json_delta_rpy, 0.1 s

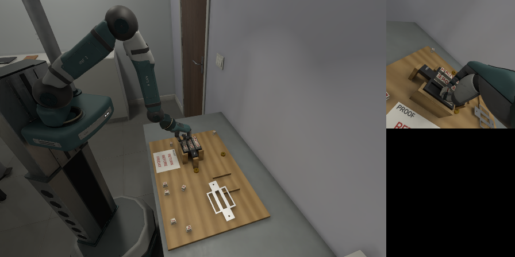R 465 232 127, 6 4 -100, 89 46 7, 5, tips 15 31 125, 16 60 126, 6 43 72. Base. Camera 667 -475 773, -17 77 -61, 98 22 1

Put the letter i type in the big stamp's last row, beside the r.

{"arm": {"position": {"x": 1.4, "y": -2.7, "z": -2.2}, "grip": 0.00}}
